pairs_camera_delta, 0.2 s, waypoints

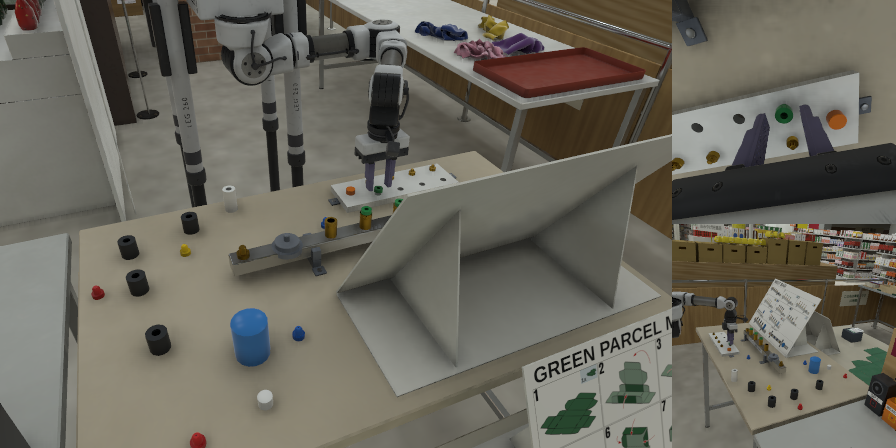R 100 -95 1112, -1 80 60, -92 22 -31, 37. Base. Camera 1482, 2 -80 -60

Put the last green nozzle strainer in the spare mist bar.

position x=+0 y=+7 z=+5 rotation rx=-0.1 ry=+0.0 rz=+0.0
